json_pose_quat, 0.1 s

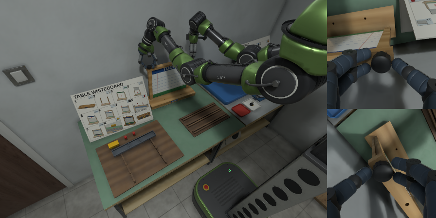R 741 -30 313, -9 4 -100, -85 51 10, 27, tips 0 -22 145, 12 22 147, -12 23 146. L 766 281 313, -3 -9 -100, 32 94 -9, 28, tips 0 23 145, 12 -22 147, -12 -22 147. Base. Camera -37 666 874, 58 -36 -73, -52 -86 1
{"right": {"position": [0.741, -0.030, 0.313], "rotation": [0.027, 0.493, -0.868, -0.040], "gripper": 0.027, "thumb": [0.000, -0.022, 0.145], "index": [0.012, 0.022, 0.147], "middle": [-0.012, 0.023, 0.146]}, "left": {"position": [0.766, 0.281, 0.313], "rotation": [0.006, -0.162, -0.986, 0.047], "gripper": 0.028, "thumb": [0.000, 0.023, 0.145], "index": [0.012, -0.022, 0.147], "middle": [-0.012, -0.022, 0.147]}, "base": [0.000, 0.000, 0.000]}

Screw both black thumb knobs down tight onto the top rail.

{"right": {"position": [0.742, -0.028, 0.313], "rotation": [0.032, 0.676, -0.735, -0.033], "gripper": 0.029, "thumb": [0.000, -0.023, 0.145], "index": [0.012, 0.023, 0.147], "middle": [-0.012, 0.023, 0.147]}, "left": {"position": [0.765, 0.281, 0.314], "rotation": [-0.002, 0.060, -0.997, 0.044], "gripper": 0.029, "index": [0.012, -0.023, 0.147], "middle": [-0.012, -0.023, 0.146]}}
